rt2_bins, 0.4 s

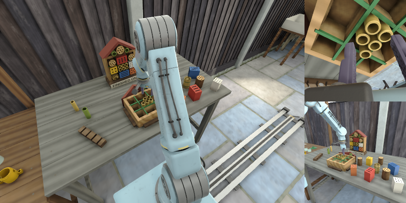R 554 -137 126, 2 0 -100, -70 -72 -1, 45. Base. Camera 7 143 716, 57 -35 -74, -53 -85 0

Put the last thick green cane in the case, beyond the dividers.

0 148 198 128 127 129 142 97 128 128 128
